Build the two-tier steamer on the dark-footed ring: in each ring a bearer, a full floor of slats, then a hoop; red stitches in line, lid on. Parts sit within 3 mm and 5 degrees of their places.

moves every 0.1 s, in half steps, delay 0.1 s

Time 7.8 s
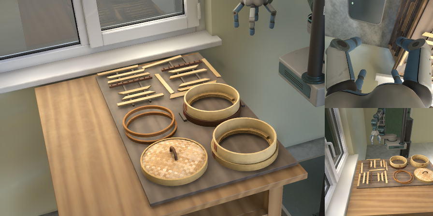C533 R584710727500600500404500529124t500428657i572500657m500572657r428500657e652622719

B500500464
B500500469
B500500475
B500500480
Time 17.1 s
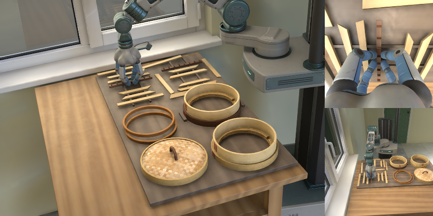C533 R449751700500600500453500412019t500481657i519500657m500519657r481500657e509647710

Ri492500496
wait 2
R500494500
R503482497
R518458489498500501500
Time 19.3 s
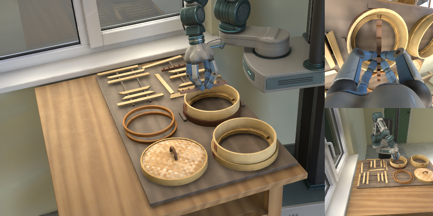C533 R525732643510594467453475416018t500481657i519500657m500519657r481500657e550623707

R524516483e494506493
R509510495
hold
R498500499
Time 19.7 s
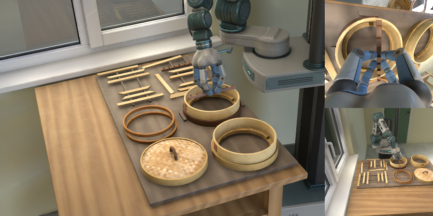C533 R530735639511593465452474416018t500481657i519500657m500519657r481500657e549624704

hold
hold
hold
hold
R500508500
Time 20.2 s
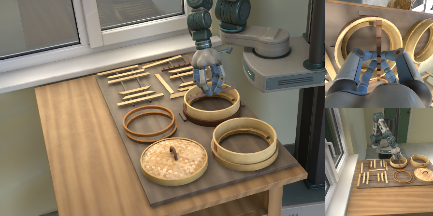C533 R530735639511593465452474416018t500481657i519500657m500519657r481500657e549624704

R498516501
R496526501
R497534503
R499534502
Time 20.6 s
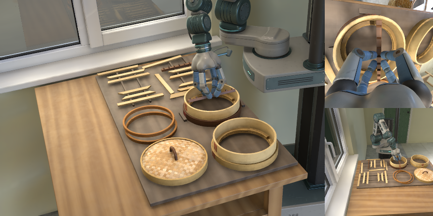C533 R529739639511593465452474416018t500481657i519500657m500519657r481500657e547624702

R501528502e486516487
R500524500
R501522502498500501500
R500520500
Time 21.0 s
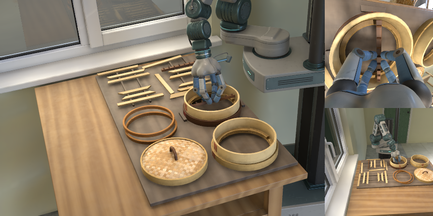C533 R529745639511593465452474416018t500481657i519500657m500519657r481500657e544627699

R500516500
R500512500
R500508500
R499504502
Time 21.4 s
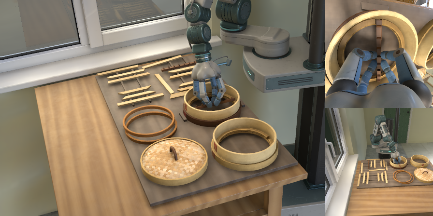C533 R529748639511593464453473416018t500481657i519500657m500519657r481500657e542628697

R499502504
R499502504502500499500
R499502504507500502500
R500502500520500507500
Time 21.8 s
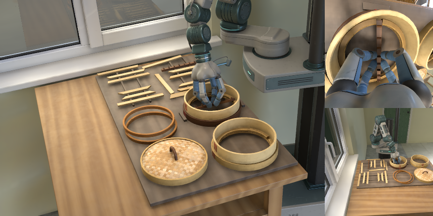C533 R529749640511593465452474416018t500481657i519500657m500519657r481500657e542629697

R503504495534500510500
R502506493539500512500
R502506491535500513500
R502504491528500511500
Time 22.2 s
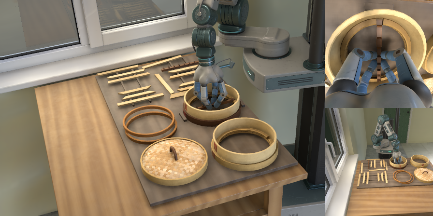C533 R529750639504599487454490412018t500482657i519500657m500519657r481500657e544628689

R502504491520500507500
R503504495511500503500
R502504499504500501500
R500504500
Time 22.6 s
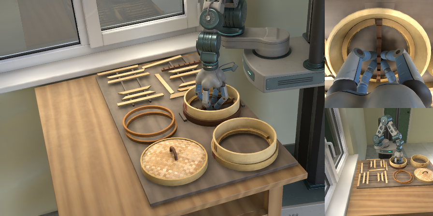C533 R529750639500600500454500411018t500482657i519500657m500519657r481500657e546629681

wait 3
R502504501
R504504501
R505504503
hold
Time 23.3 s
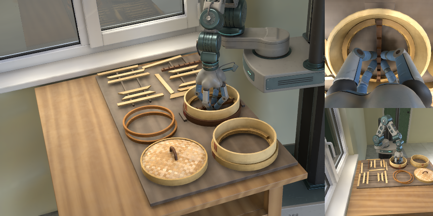C533 R529750639500600500454500411018t500482657i519500657m500519657r481500657e546629681

hold
hold
R500500500500500500500
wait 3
Ri493500497m501494497r506500498
Rt500502499i497500499m500497499r502500499
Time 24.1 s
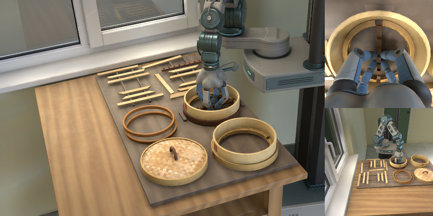C533 R530750639500600500454500411020t500481657i520500657m500519657r480500657e546629681

Rt500499500i501500500m500501500r499500500
Rt500497500i503500500m500503500r497500500
Rt500495500i505500500m500505500r495500500
Rt500492500i508500500m500508500r492500500
Rt500493500
Ri504500500r496500500
Rt500499500
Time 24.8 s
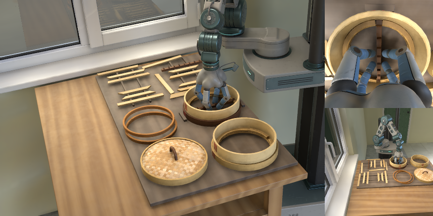C533 R530750639500600500454500411034t500473657i527500657m500527657r473500657e546629681

hold
hold
R500494500
R500484500t500500501
R501462502
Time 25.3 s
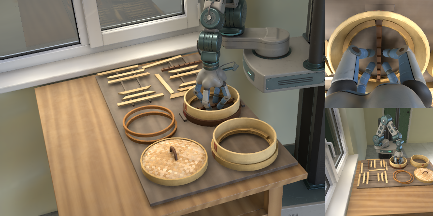C533 R530749639500600500454500411037t500472657i528500657m500528657r472500657e546628681

R501442504
R498432515
R490434532
R481454561
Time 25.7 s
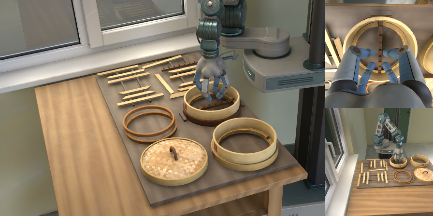C533 R529737641500600500454499411037t500472658i528500657m500528657r472500657e549625690

R474476588
R469492610
R466498621
R465502625
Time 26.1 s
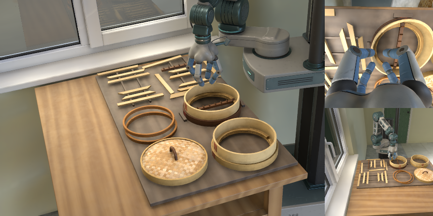C533 R524732661500600499454500411037t500472658i528500657m500528657r472500657e554622706

R466506621
R472520603e512506544
R478534580
R487534551
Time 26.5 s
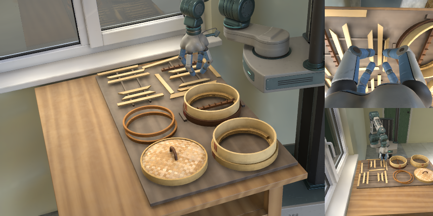C533 R517735684500600500454500411037t500472658i528500657m500528657r472500657e559622719

R492524523
R498514507
R499504504
hold
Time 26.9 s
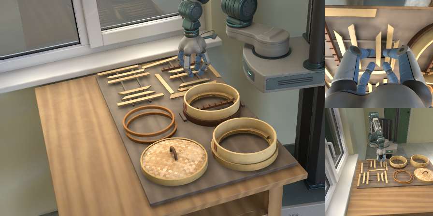C533 R516740690500600500454500411037t500472658i528500657m500528657r472500657e557623720

hold
hold
R500504500t500503500i497500501m500497501r503500501
R498512501t500504499i496500499m500496499r504500499
R498524501500502500500t500502499i498500500m500498500r502500500
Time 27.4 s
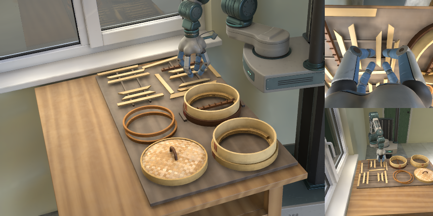C533 R516740690500600500454500411035t500474658i527500657m500527657r473500657e556623720

R498536501m500499500
R501542502e475516484
R501540502e478520487
R501528502e485516492
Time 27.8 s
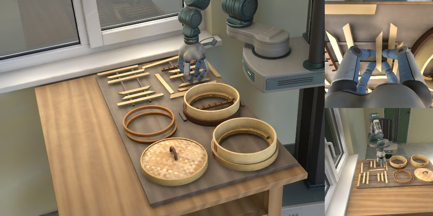C533 R515748690500600500453500412032t500475657i526500657m500526657r474500657e552625716

R500516500
R499506498
hold
Rt500501500i497500499m500497499r503500499
Rt500504498i492500497m500492497r508500497
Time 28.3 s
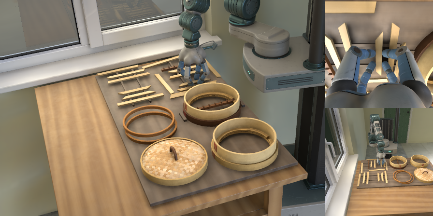C533 R515751690500600500453500412032t500475657i526500657m500525657r474500657e549627715

Rt500501500i498500499m500497499r502500499
Rt500503499i495500498m500495498r505500498
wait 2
R500494500i497500499
R500482500500502500500
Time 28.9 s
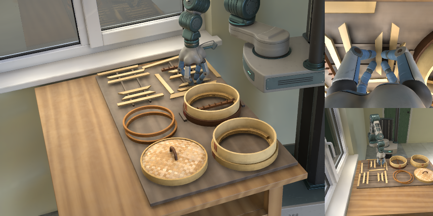C533 R515751690500600500453500412026t500477656i521500655m500522656r478500656e549627715

R503456495502506499500t500502499i497500499m500496499r504500499
R509434487504512499500t500502499i496500499m500496499r504500499
R518424466507528496500t500501502i501500503m500501503r498500503
R516450469507528496500i501500503m500501503r498500503
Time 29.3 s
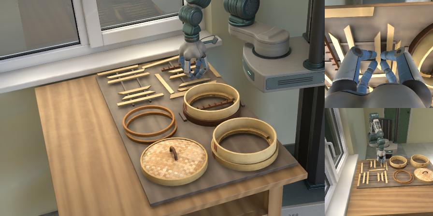C533 R516742689500600501449501414019t500479655i518500654m500517654r483500654e555625718

Rt500501502i500500503m500500503r499500503
Rt500504501i497500501m500497501r503500501
Rt500505500i495500500m500495500r504500500
Rt500506500i494500500m500494500r505500500
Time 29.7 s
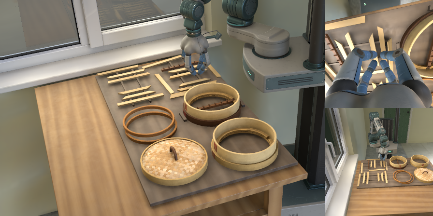C533 R518736685502600504439505421018t500481658i518500658m500517658r481500658e557623719

Rt500506500i495500500m500494500r505500500
Rt500505500i495500500m500495500r505500500
Rt500506500i494500500m500494500r505500500
R499498502500498500500t500493499i507500499m500507499r494500499
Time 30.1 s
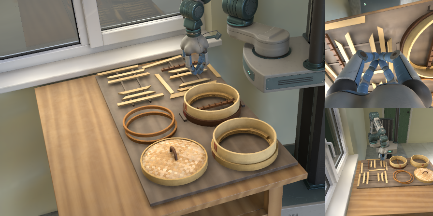C533 R518736685502600504439505421005t500488658i512500658m500512658r487500658e557623719

R495498512498490501500t500485499i516500499m500517499r485500499
R491502519495484503500
R488508526495478503500t500490500r490500500
R490512523494478502500
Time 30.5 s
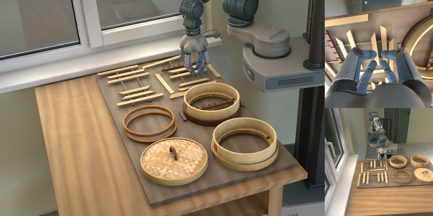C533 R517736687501600502444503417028t500476657i524500658m500524658r476500657e558623720

R493516514496486501500
R497516505
hold
R500502500
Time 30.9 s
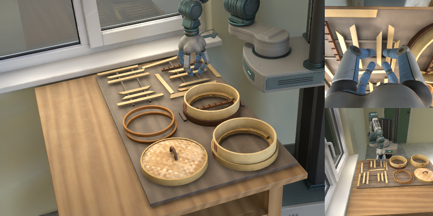C533 R516739690500600500454500411037t500472658i528500658m500528658r472500657e557624721

hold
hold
hold
R500504500t500501499i498500499m500498499r501500499
R500510500t500504499i493500498m500493498r506500498
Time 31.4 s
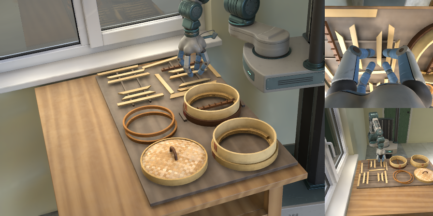C533 R516740690500600500453500412037t500472658i528500658m500528658r472500657e557624721

R500524500t500502500i498500500m500498500r502500500
R500538500t500502500i497500499m500497499r503500499
R499544498t500499501i502500501m500502501r498500501
R500540500t500500501m500501501r499500501
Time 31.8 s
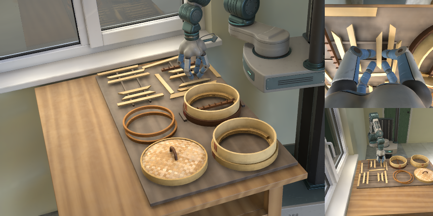C533 R516744690500600500453500412031t500475657i524500657m500524657r475500657e554625718

R500528500
R500516500
hold
hold
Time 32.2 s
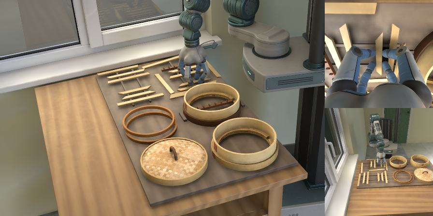C533 R516751690500600500453500412032t500475658i525500657m500526658r474500657e549627715

R500500500
hold
Rt500506500i495500500m500494500r505500500
hold
Rt500501500i499500500m500499500r502500500
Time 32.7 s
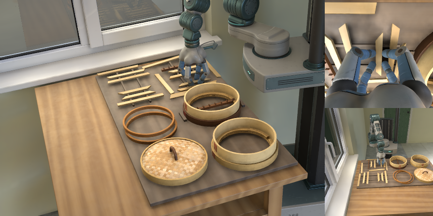C533 R516751690500600500453500412028t500477658i524500658m500524658r476500658e549627715

Rt500504498i495500498m500495497r504500498
Rt500507496i490500495m500490494r509500495
hold
Rm500491496
Rm500493497
Rt500504498i495500498m500496499r503500499
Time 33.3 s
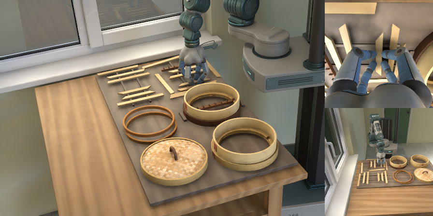C533 R516751690500600500453500412022t500479657i521500656m500520656r479500656e549627715

Rm500497499r503500499
Rt500503499i496500499m500496499r504500499
hold
R500496500
R500486500
R503460495502506499500
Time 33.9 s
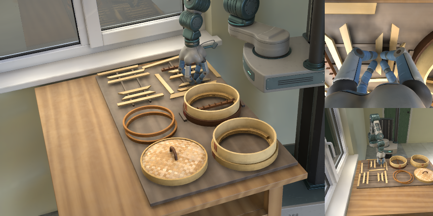C533 R516750690500600500453500412017t500482656i519500656m500518656r481500655e550627715

R507434488504514499500
R520420466509530495500
R532422442514550492500
R543442420520570489500
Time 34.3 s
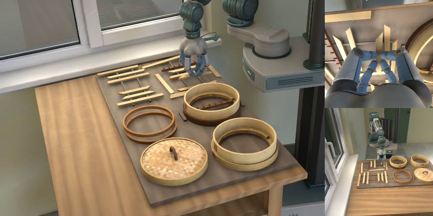C533 R518738687501600503444503418017t500482656i519500656m500518656r481500655e557623719

R550466408523584486500
R555484403525590485500
R554496401525592485500
R555502403524592487500i496500498m500496498
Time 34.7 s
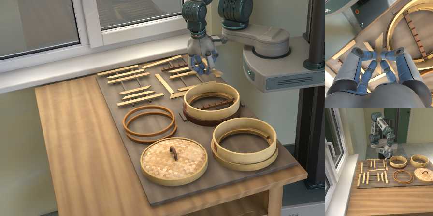C533 R528729669515598514409519463017t500482656i519500656m500518656r481500655e552624708

R553504405524590487500e454526421
R548508417521580486500
R538516434515564488500
R525518456509542494500
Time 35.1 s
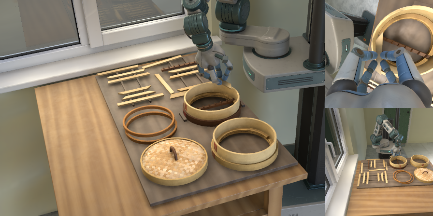C533 R539730650532593516408528527017t500482656i519500656m500518656r481500655e543628692

R515518477505522497500
R506512492501510498500
hold
R500500500
